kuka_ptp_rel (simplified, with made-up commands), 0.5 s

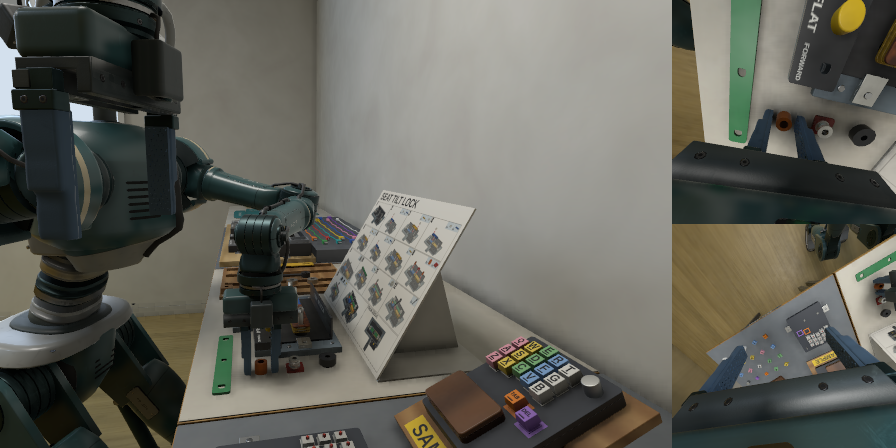R joints 10 121 3 102 123 -97 12, 334 -448 297, 0 0 -100, 0 100 0, 110. L joints 78 -6 -92 88 78 -88 22, 345 -125 13, 0 -1 -100, 95 31 -1, 31. Torso joints 344. Base. Camera 518 -736 332, -9 99 -15, 100 9 1

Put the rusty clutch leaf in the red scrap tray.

L: PTP_REL {A1 4.69, A2 3.05, A3 5.73, A4 4.51, A5 4.75, A6 -5.48, A7 0.66}
L: GRIP(48.8)
